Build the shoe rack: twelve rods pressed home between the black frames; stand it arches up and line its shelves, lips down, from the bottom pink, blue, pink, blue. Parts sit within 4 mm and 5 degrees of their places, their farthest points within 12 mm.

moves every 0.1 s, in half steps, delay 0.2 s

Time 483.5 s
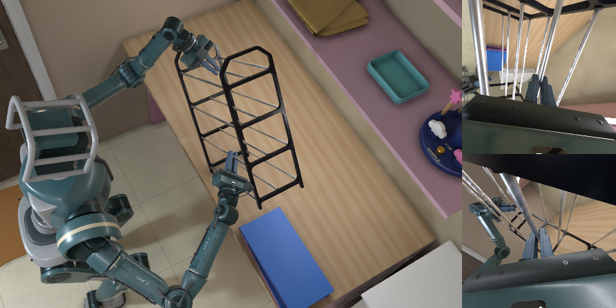C560 R524855452510489599582557498007e481882336 L512826513570570483559458569007e434850530

R498562501532500518500 L521480458535502517500e520428460
R497568503531500518500 L523492456533502517500e519434457
R497568503529500517500 L523500458532502514500e517448459
R495570505527500517500 L522508460528502513500e519464455
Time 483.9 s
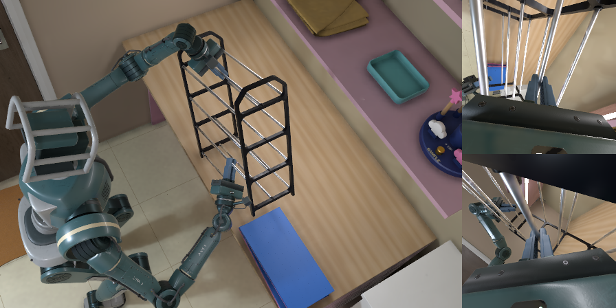C560 R524867452513466593574566514007e469905346 L517822504559581502566451557007e438834522

R494568507525498515500 L519514464526502513500
R494566507523498514500 L519518466524502512500
R492558506520500511500 L516518469520504509500
R493552504516500510500 L513518474516504508500
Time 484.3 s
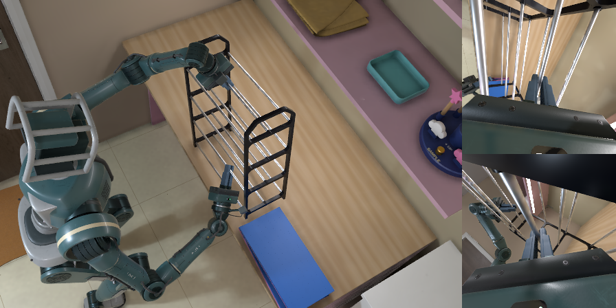C560 R523880454517451585566570527007e456917359 L521826496550585518571448548007e442828512

R495544505513498507500 L509516482513502505500
R495538503507498506500 L507516487507502504500
R498530501503500505500 L505516495503504503500
R498524501 L501514502
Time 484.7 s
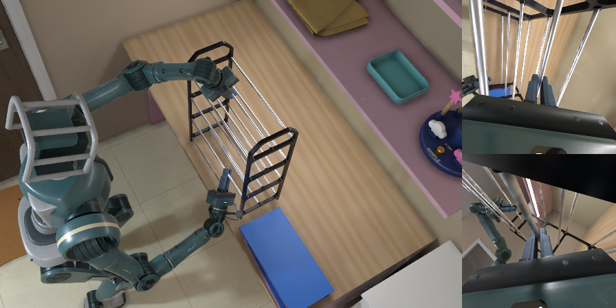C560 R522888455520443580563570534007e451921366 L524830491546585526573447543007e445827507

L499512506
hold
L500510510
hold
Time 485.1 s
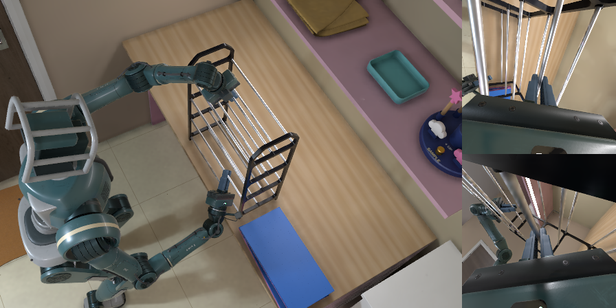C560 R522889455520442579562570535007e450921367 L524830490547584526573446542007e445828507

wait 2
R498516500496500501540 L500512510500502502538
R498516500496500501540
R495510503498500500540
R495498503500500498540
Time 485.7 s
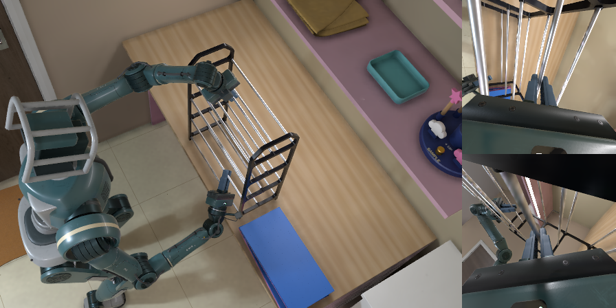C560 R522891454521443580561571534013e450922366 L524831492546585526574447542017e445829508

R497498503500498498538
hold
hold
hold
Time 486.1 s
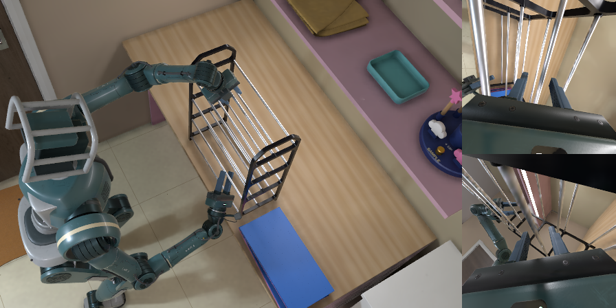C560 R522891455520443580562571535048e450921367 L524832492546585526574447541045e445829508

hold
hold
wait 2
R497502495 L497494497
R493508488 L491482494
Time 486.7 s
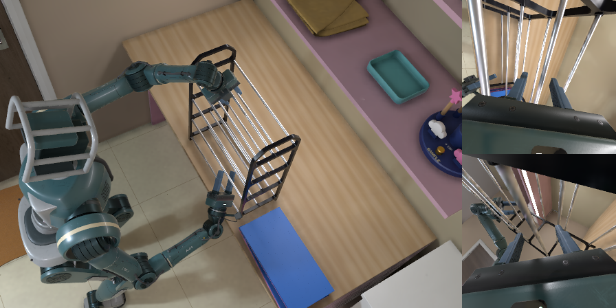C560 R522891455520443580562571535064e450921367 L524832491546585525574447541045e445829508

R490514473 L480466489e487466501
R486516457 L470452486e478450505
R491512438 L453448490504498493500e464450528
R503500420 L431460497511498482500e445462563
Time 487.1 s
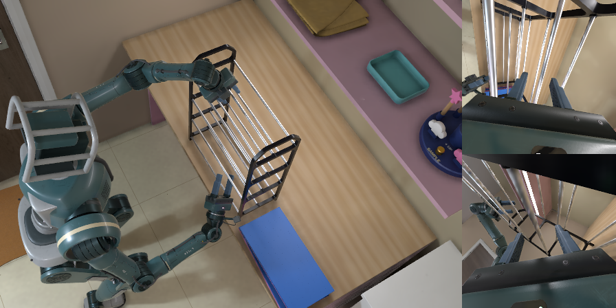C560 R520894449520443580562571535064e447922363 L520826490546585525574447541045e443823508

R515488407 L412476507515500475500e425468586
R519482402 L400488514518500469500e409470591
R521482400 L403494515518500469500e404468577
R521482400 L414498513515500473500e409468558
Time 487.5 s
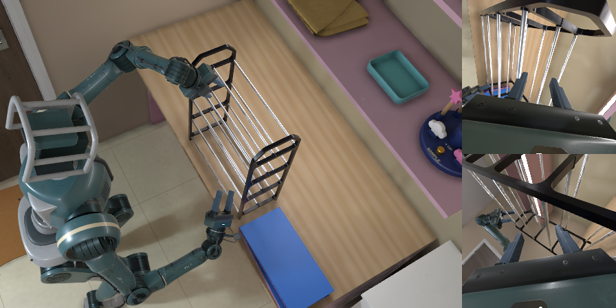C560 R522893431520444580562571535064e446921350 L503819490560572534563431535045e428815523

R520482404 L434498510511500480500e426474539
R518484414 L455498505507500487500e449482522
R515488432 L477500502504500493500e472490512
R511492455 L491500502
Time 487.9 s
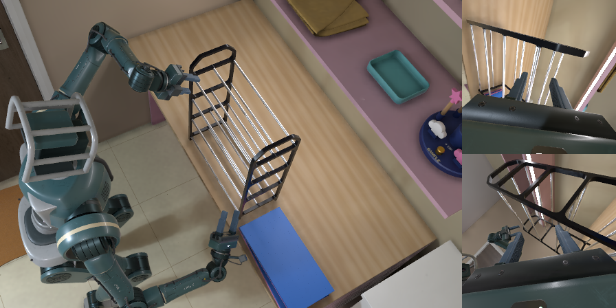C560 R526889411520444580562571535064e446917339 L488818492571558539551419528045e413810532

R506496477
R502500490
hold
hold
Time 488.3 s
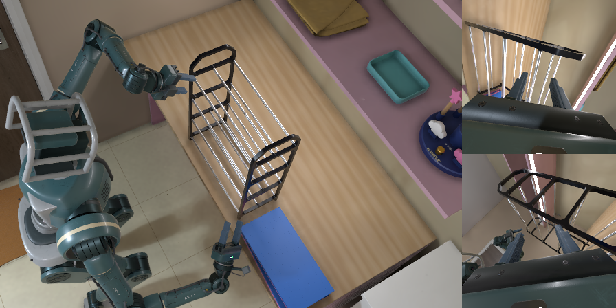C560 R528888404520443580561571535064e446915336 L487818493572557540550418528045e411809533

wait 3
B496497504
B489491511
B480485520
B472479528
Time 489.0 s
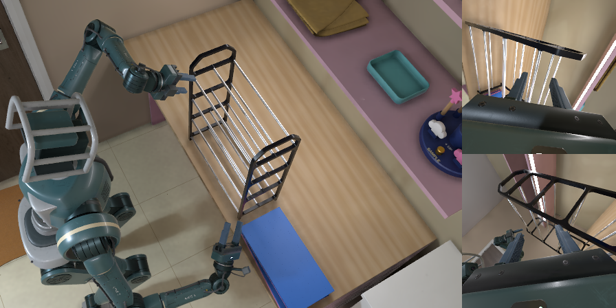C560 R527888404519443580561571535064e446915335 L486819493571558540550418528045e409809531

B465473535
B459468540
B455465544
B452463547
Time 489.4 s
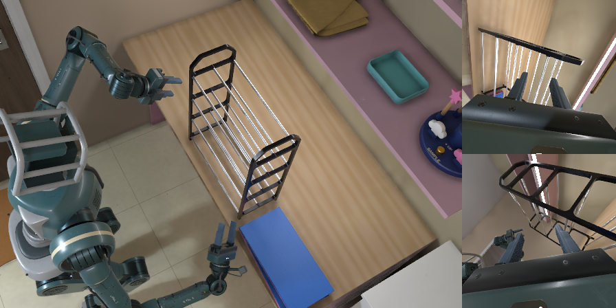C560 R521888404514443581559571540064e445915329 L474819488568557545548418532045e395809522

B451462549
B452462549
B453463547
B456465544
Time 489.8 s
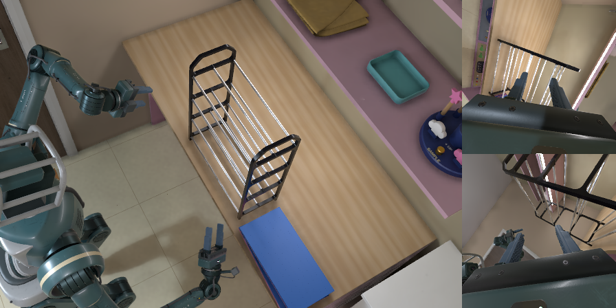C560 R508888399501443582552571548064e444915312 L448818476561557555542418539045e362809494

B460469539
B466474534
B473479527
B481485520
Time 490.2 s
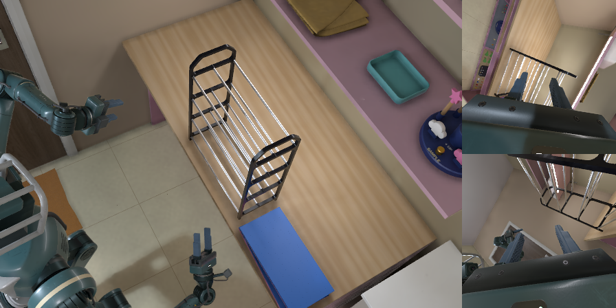C560 R498888394491443582545571554064e446915301 L429818463553557562537418544045e342809472

B489491511
hold
hold
hold
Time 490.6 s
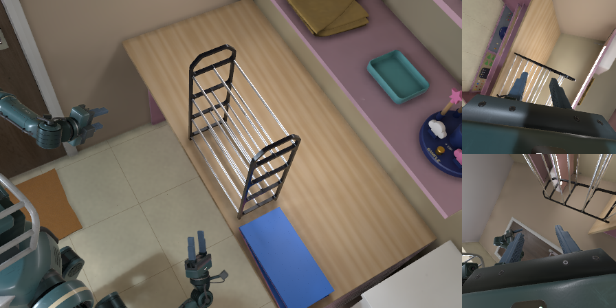C560 R495888392486443581543571557064e447915297 L422818457550557565535418545045e337809464

hold
hold
hold
R499498506498498501500
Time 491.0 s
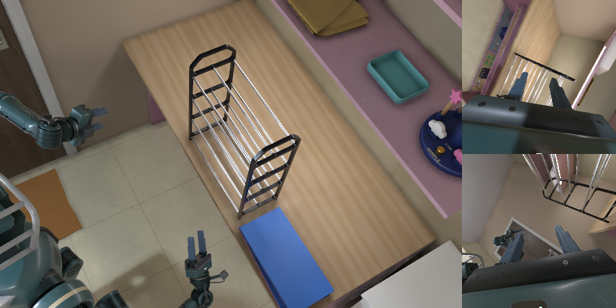C560 R495888393487443581543571556064e447915297 L423818457550557565535418545045e337809464

R498494518495496503500
R494488533493492504500
R490482549490490508500
R487476561487488511500
R484474570483486512500e541476517
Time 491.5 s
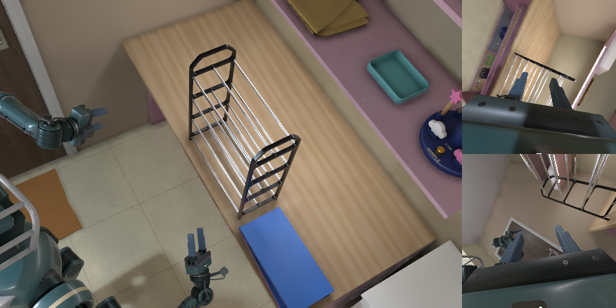C560 R494886397485446583538574555064e450914299 L423818457550557565535418545045e337809464

R481474576478486513500e549466517
R478476581474486514500e551462517
R473476582471488515500e551458519
R474480578469492517500e553452518
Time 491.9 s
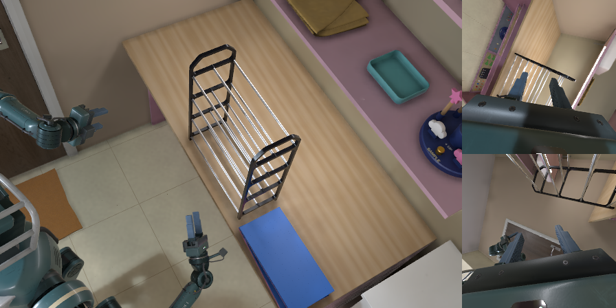C560 R490881412481456588526584548064e459907303 L423818457550557565535418545045e337809464

R476484572467496518500
R482490565467502518500
R490492555467508518500
R499498543469514517500
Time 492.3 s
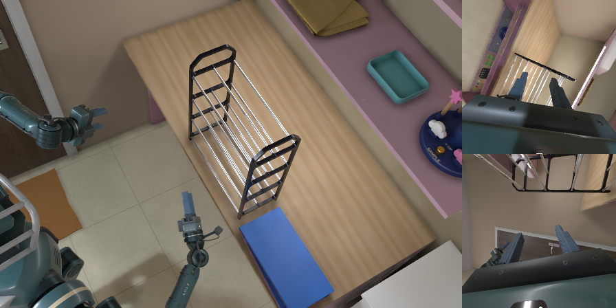C560 R485877429480474595513595529064e470897307 L423819457550557565535418545045e337809464

R511500530473518518500
R523502516477524519500
R534500502481528518500
R544498490487532517500
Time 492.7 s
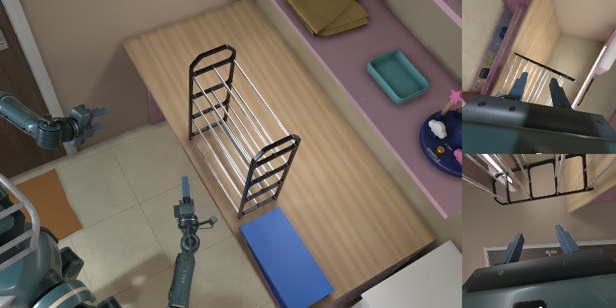C560 R486876437493492599501600508064e479882308 L423818457550557565535418545045e337809464

R550494480494532517500e518434484
R553492470498534516500e515434481
R555486462503534513500e510442478
R554486458507532514500e505450479
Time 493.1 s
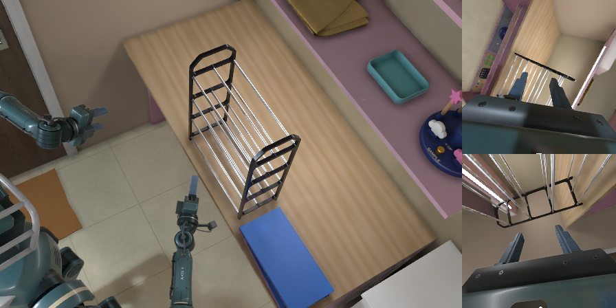C560 R493876435513501599491600501064e482872305 L423818457550557565535418545045e337809464

R552484455509528513500e503454480
R547484454512526511500e501458480
R540484456512524509500e499468479
R534484461510520509500e498476483
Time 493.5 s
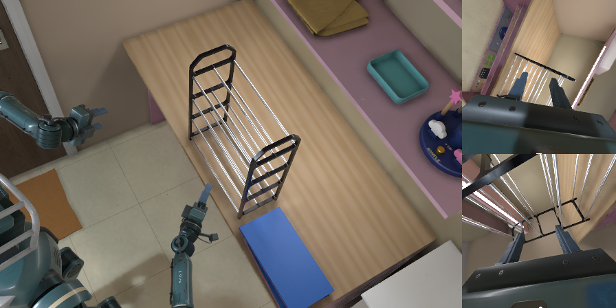C560 R506872425538498593481598509064e484858300 L423819457550557565535418545045e337809464

R526488469509514506500e498482485
R520490476507510504500e498486491
R512494484506508501500e499494496
R504498493e500496500
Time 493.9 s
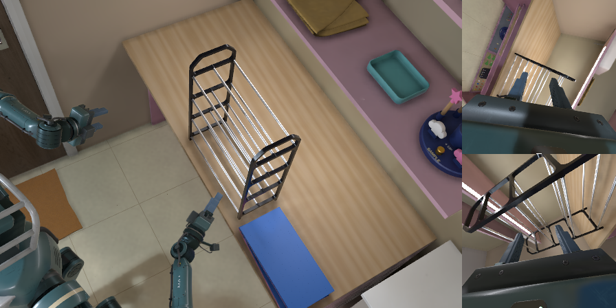C560 R513869418550494587478596520064e483854297 L423818457550557565535418545045e337809464

R500500498e500498500
hold
hold
R500502500 L500502500
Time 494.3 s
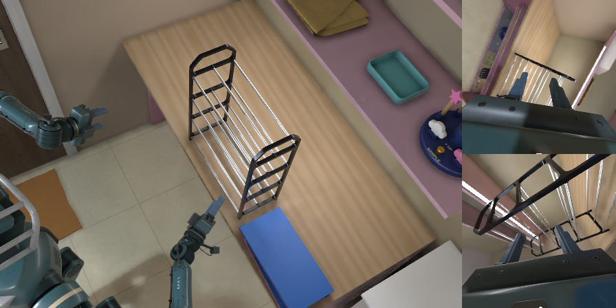C560 R514869416552492585478595522064e483853296 L423818457550557565535418545045e337809464

R500510500e500510500 L500508500e500510500
R500522500e500524500 L500522500e500524500
R500538500e500538500 L500536500e500536500
R500548500e500544500 L500548500e500544502
R500552500e500546502 L500552500e500546502
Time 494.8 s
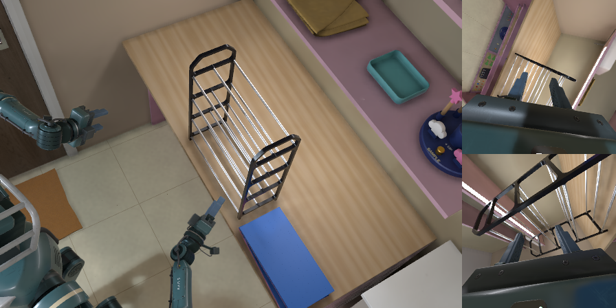C560 R514872416552492585478595522064e483858296 L423822457550557565535418546045e337814464

R500550500e500546502 L500550500e500546502
R500544500e500544500 L500544500e500544500
R500542500e500544500 L500544500e500544500
R500540500e500542500 L500542500e500542500
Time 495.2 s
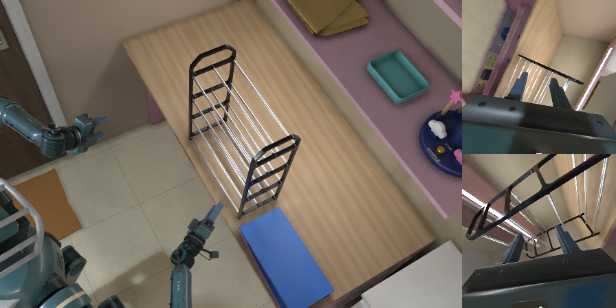C560 R514882416552492585478595522064e483865297 L423831457550557565535418545045e337821465

R500540500e500540500 L500540500e500540500
R500538500e500540500 L500538500e500540500
R500540500e500540500 L500538500e500540500
R500540500e500540500 L500540500e500540500
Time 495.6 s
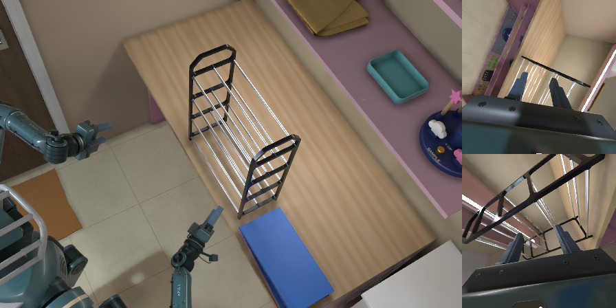C560 R514892416552492585478595522064e483876297 L423841457550557565535418545045e337832465

R500534500e500536498 L500534500e500538498
R500520500e500528498 L500520500e501528496
L500506500
hold
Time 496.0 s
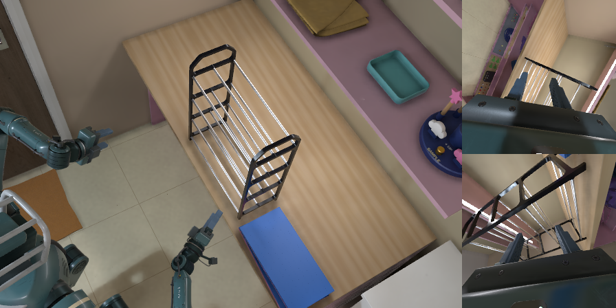C560 R514899416552492585478595522064e483883297 L423848457550557565535418545045e337838465

hold
hold
hold
R508502494497502503466 L505506505503500497500
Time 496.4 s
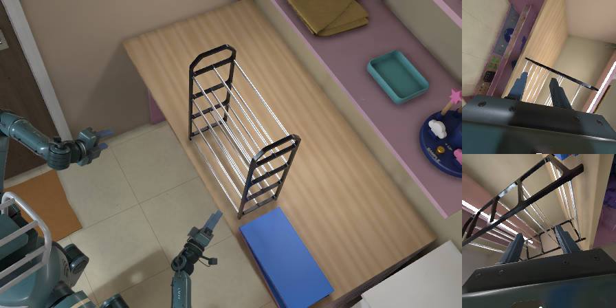C560 R514899416552492585478595522064e483884296 L423849457550557565535418545045e337840464

R517504484495506505500 L510512511508502494500
R533508469490514508500 L520522519513504489500
R546512456483522512500 L528530528519506482500
R563514437475528516500 L535538534524508479500
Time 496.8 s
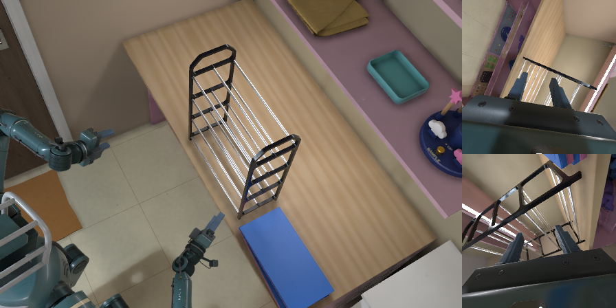C560 R517900413556497583476595519064e483883294 L425851459553551567532414541045e336842466

R575516424473534518500 L536540536526510478500
R583518416470536519500e489466477 L539540534529510476500
R584522414467538523500 L539540534529510476500
R584520412467538523500 L535536532526508478500
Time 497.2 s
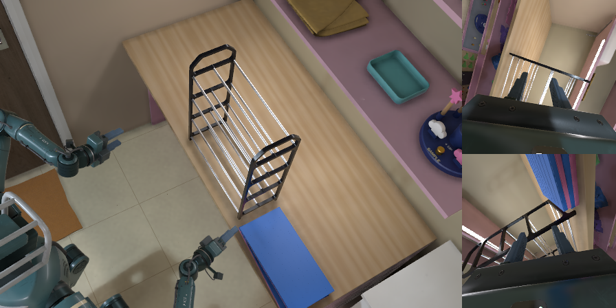C560 R532904398572520566468594507043e481877289 L432859467564529571519404522045e335851470

R580520411467538523500 L530532528523508481500
R578520410470538521500 L522524520518506486500
R575516416470536519500e504476517 L514514512511504490500
R564514427473532518500 L507506506
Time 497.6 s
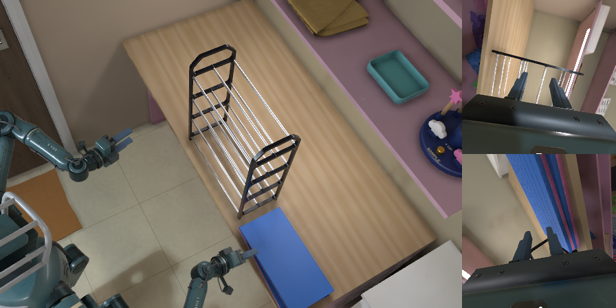C560 R550907379582544537454589497030e480873288 L439866472571508570506400506045e335860473

R550510442478526513500
R533510459485518509500
R521506474492510506500
R509502488497506503500
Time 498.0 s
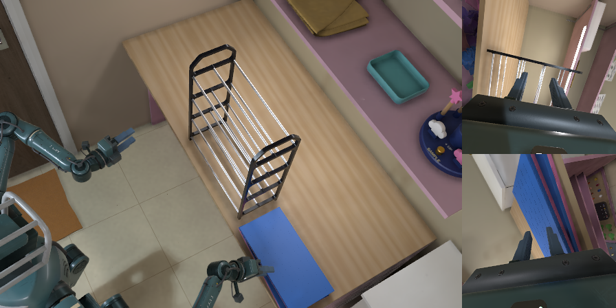C560 R561910367582556514445583493030e481870292 L440867473572506570504400504045e336861474

hold
hold
hold
R500500502
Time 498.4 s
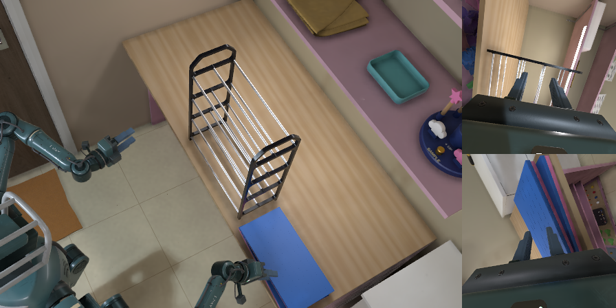C560 R562910364581558510443582493030e481869293 L440867473572506570504400504045e336861474

hold
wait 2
R511502513
R522506528
R535510550
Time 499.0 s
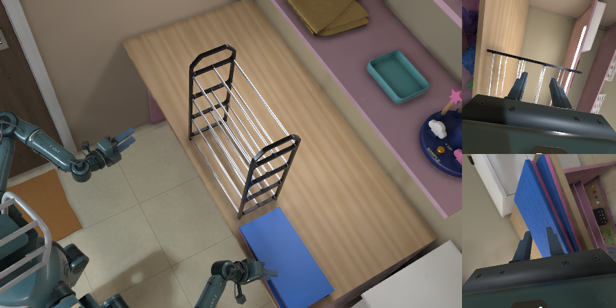C560 R563910365581558510443582493030e482869295 L440867473572506570504400504045e336861474

R544512563
R539510557e510496575
R527508540
R512510517
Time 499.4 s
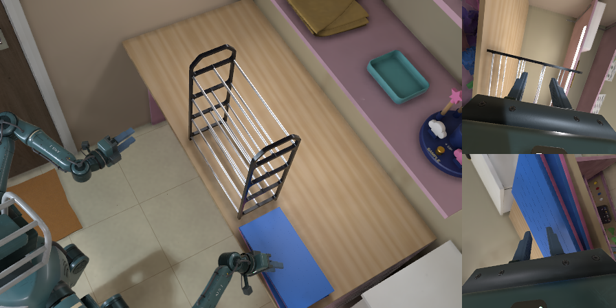C560 R570912376581558510442581493030e485869310 L440867473572506570504400504045e336861474

R503520505
R499520498
R499520498
R498514500
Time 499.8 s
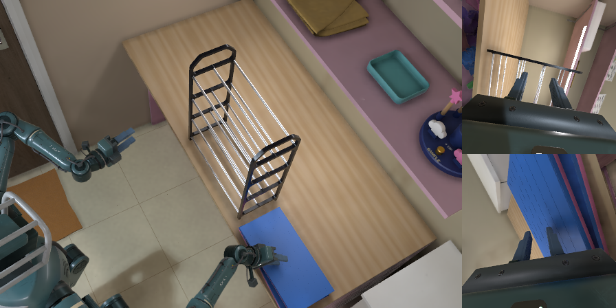C560 R573915379581558510443582493030e485870313 L440867473572506570504400504045e336861474

hold
hold
R500508498
R499506498
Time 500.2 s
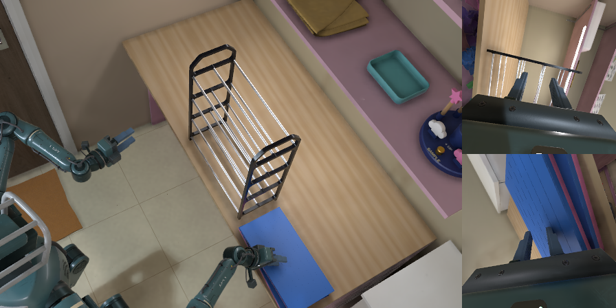C560 R572916379581557510443582493029e485870313 L439867473572506570504400504045e336861474

R495506497
R489508493
R489514493
R493514494
R485512492
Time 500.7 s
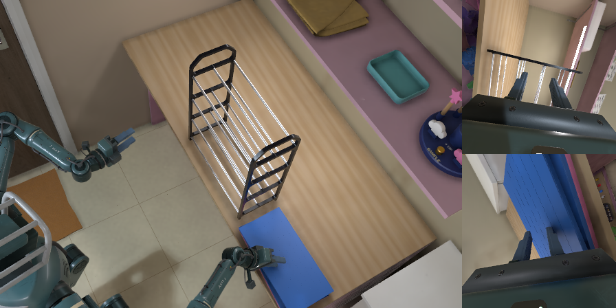C560 R571918378581558510443582493030e485871311 L440867473572506570504400504045e336861474

R477512486
R471512483
R473510483
R481500487
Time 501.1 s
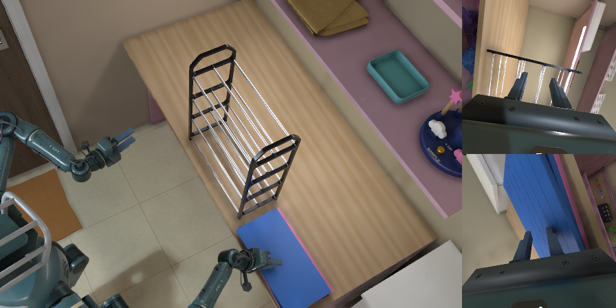C560 R567918376582557511443582494029e485871307 L439867473572506570504400504045e336861474

R490488491
R488484483
R479484470e491492463
R467484452e484496440
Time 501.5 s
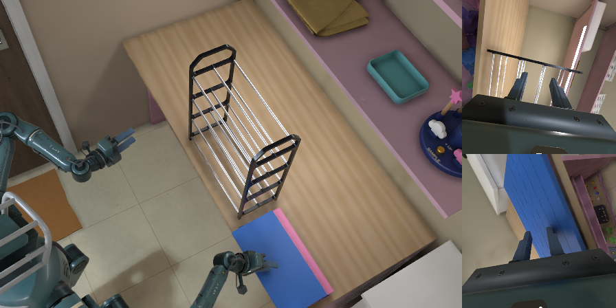C560 R564917374581558510443582493030e484871304 L440867473572506570504400504045e336861474

R459480442e479502429
R462484445e479504437
R473490460
R486494480
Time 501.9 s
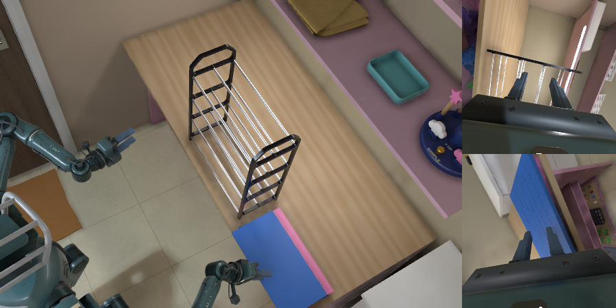C560 R556913362581558510443582493030e480870289 L440867473572506569504400504045e336861474

hold
hold
hold
hold
hold
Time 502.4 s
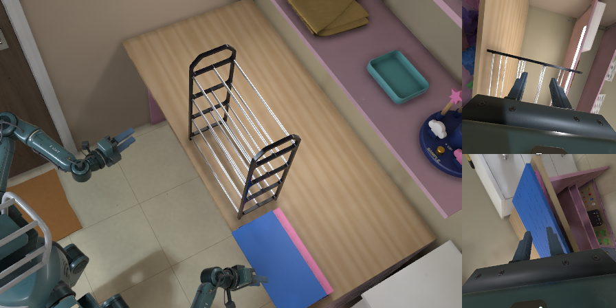C560 R554912360581558510443582493030e479871286 L440867473572506570504400504045e336861474

hold
R500504502501498496500
R497508503502496490500
R495516505502492482500
R492522508504488474500
R487530511508484467500
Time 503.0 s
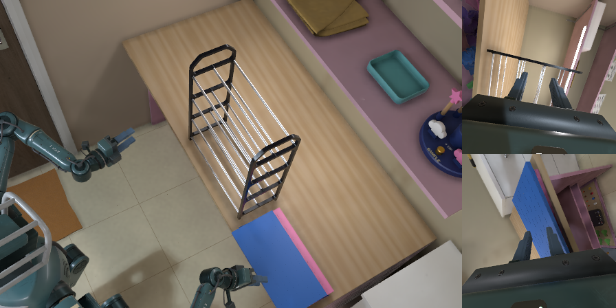C560 R554913360583555512445583493030e479872285 L440867473572506570504400504045e336861474

R484532515510482459500
R482534516511482455500
R482532516511480455500
R485528517510478459500
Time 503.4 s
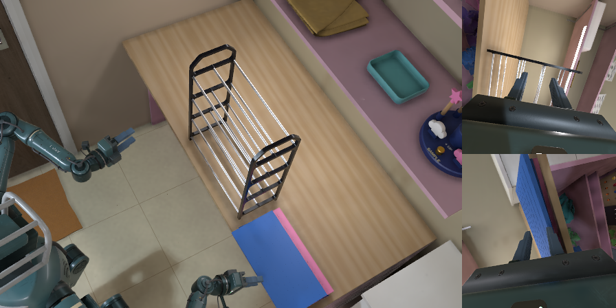C560 R551919363592530525471595494030e478879282 L440867473572506570504400504045e336861474

R495522519509478463500
R512512519509478473500
R522504518508478484500
R523498514505484489500
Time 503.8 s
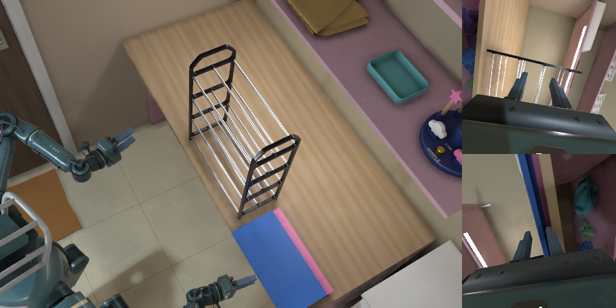C560 R548925366592504539496600498030e478883283 L440867473572506570504400504045e336861474

R516500510501488494500
hold
hold
hold
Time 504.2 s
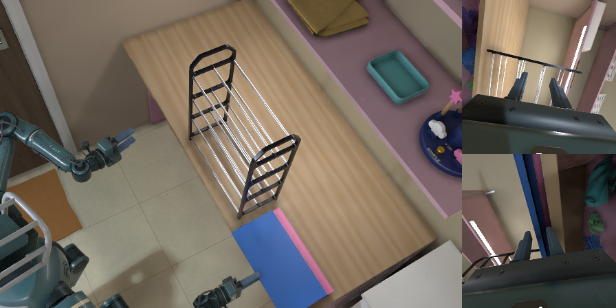C560 R553925370586495551505600502030e479885286 L440867473572506570504400504045e336861474

hold
R502500500500500498470
hold
R500500500500500500500
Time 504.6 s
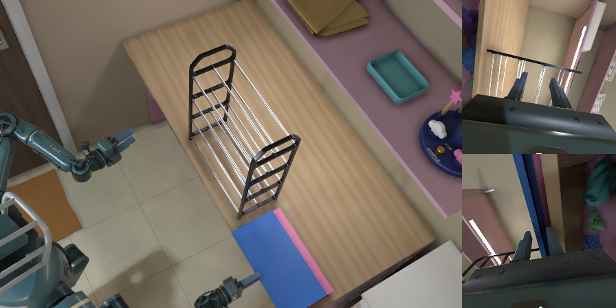C560 R553925369586494551505600502025e479885286 L440867473572506570504400504045e336861474

hold
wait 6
R498496500500500498500
R493486496501500496500
R478468488504500493500
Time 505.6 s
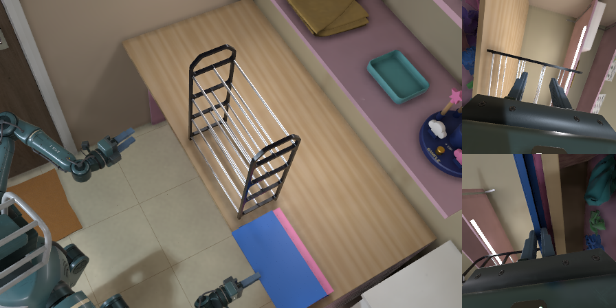C560 R553925369586494551506600503010e479885286 L440867473572506570504400504045e336861474

R457450475507500489500
R437444464507502487500
R422442456507502489500
R414440456507502489500
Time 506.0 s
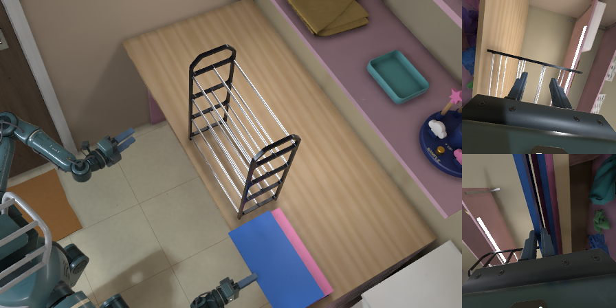C560 R546918366586489550510599505010e475884277 L440867473572506570504400504045e336861474

R410440457507502489500
R410438471507500489500
R413432495507500489500
R421430526507500489500
